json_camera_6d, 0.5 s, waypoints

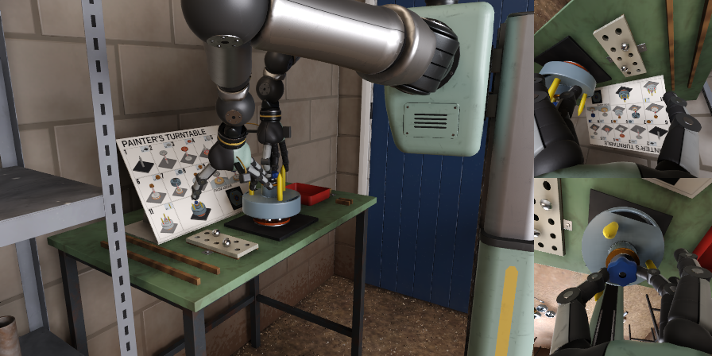R 12 -17 1196, 2 97 23, 30 -23 93, 33, tips 0 -27 145, 23 78 145, 0 24 146, -23 78 145. L -97 26 978, -15 71 69, -92 14 -35, 122, tips 0 71 145, 23 -102 129, 0 -69 147, -23 -102 129. Base. Camera 425, -1 -97 -24
{"right": {"position": [0.012, -0.017, 1.196], "rotation": [-0.953, -0.053, 0.298, 0.303, -0.225, 0.926], "gripper": 0.033, "thumb": [0.000, -0.027, 0.145], "index": [0.023, 0.078, 0.145], "middle": [0.000, 0.024, 0.146], "ring": [-0.023, 0.078, 0.145]}, "left": {"position": [-0.097, 0.026, 0.978], "rotation": [0.350, 0.688, -0.635, -0.924, 0.145, -0.353], "gripper": 0.122, "thumb": [0.000, 0.071, 0.145], "index": [0.023, -0.102, 0.129], "middle": [0.000, -0.069, 0.147], "ring": [-0.023, -0.102, 0.129]}, "base": [0.000, 0.000, 0.000]}

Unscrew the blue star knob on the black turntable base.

{"right": {"position": [0.012, -0.017, 1.196], "rotation": [-0.713, 0.176, -0.678, -0.701, -0.154, 0.697], "gripper": 0.018, "thumb": [0.000, 0.000, 0.134], "index": [0.023, 0.078, 0.145], "middle": [0.000, -0.014, 0.127], "ring": [-0.023, 0.078, 0.145]}, "left": {"position": [-0.097, 0.026, 0.978], "rotation": [0.350, 0.689, -0.635, -0.924, 0.145, -0.353], "gripper": 0.122, "thumb": [0.000, 0.071, 0.145], "index": [0.023, -0.102, 0.129], "middle": [0.000, -0.069, 0.147], "ring": [-0.023, -0.102, 0.129]}, "base": [0.000, 0.000, 0.000]}
